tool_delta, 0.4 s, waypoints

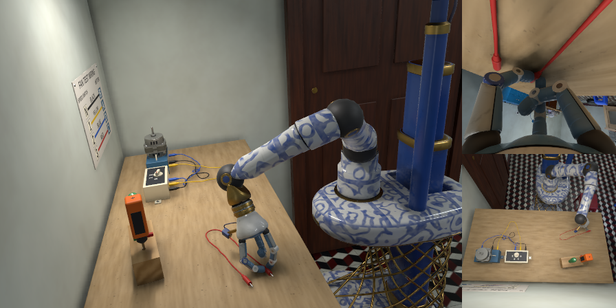R 32 654 772, 31 85 -43, 87 -7 48, 11, tips 0 -17 138, -18 -10 95, 0 3 140. Base. Camera 664, -4 39 92, 100 10 0

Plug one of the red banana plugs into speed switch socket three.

R487501475500500500502t500508495i500500501m503484492 B500500500
